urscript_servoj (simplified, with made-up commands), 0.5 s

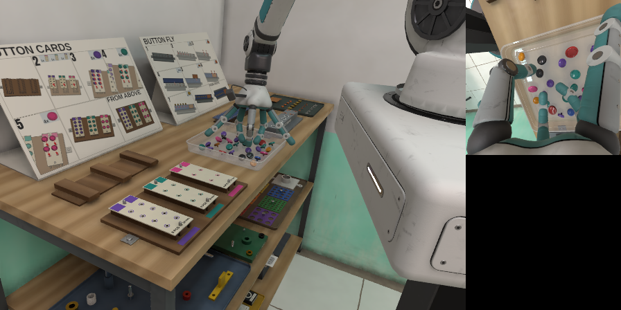R joints 64 53 90 7 51 18, 310 -465 49, -1 24 -97, 4 -97 -24, 48, tips 0 -32 147, 110 -35 132, 19 26 146, -19 26 146, -111 -36 131. Torso joints 780. Base. Camera 264 410 393, 9 -91 -41, -99 -13 8
servoj([1.1240, 0.9193, 1.5652, 0.1268, 0.8853, 0.3142])
rq_move(177)
set_thumb([0.000, -0.032, 0.147])
set_index([0.110, -0.035, 0.132])
set_middle([0.019, 0.026, 0.146])
set_ring([-0.019, 0.026, 0.146])
set_little([-0.111, -0.036, 0.131])
set_torso([0.780])
set_base([0.000, 0.000, 0.0000])

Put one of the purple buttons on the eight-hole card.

servoj([1.1242, 0.9352, 1.5735, 0.1402, 0.8599, 0.3422])
rq_move(176)
set_thumb([0.000, -0.033, 0.147])
set_index([0.113, -0.036, 0.128])
set_little([-0.114, -0.037, 0.128])
